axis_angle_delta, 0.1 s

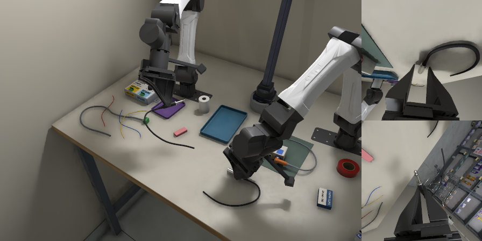R 348 -182 194, 65 21 -73, 42 69 58, 11. L 352 62 16, -1 -58 -82, 100 -8 5, 33. Camera 899 257 740, -61 -44 -66, -53 84 -7

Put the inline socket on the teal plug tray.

right position: 0.0 0.0 0.0; gripper: 0.1
left gripper: 2.0
